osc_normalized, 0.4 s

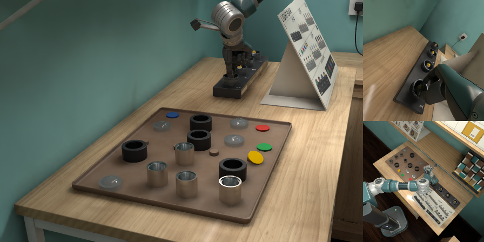R 2 -673 66, -1 0 -100, -96 -29 1, 3, tips 16 34 124, 16 59 126, 7 45 64, -10 42 57, -22 41 52. Base. Camera 1167 64 494, -71 -58 -39, -62 78 -3

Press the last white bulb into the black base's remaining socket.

[-0.003, 0.001, -0.045, 0.000, 0.000, 0.000, 1.00, 0.005, 0.097, -0.044, 0.019, -0.098, -0.046, 0.000, 0.000, 0.000, 0.000, 0.000, 0.000, 0.000, 0.000, 0.000, 0.000, 0.000, 0.000]
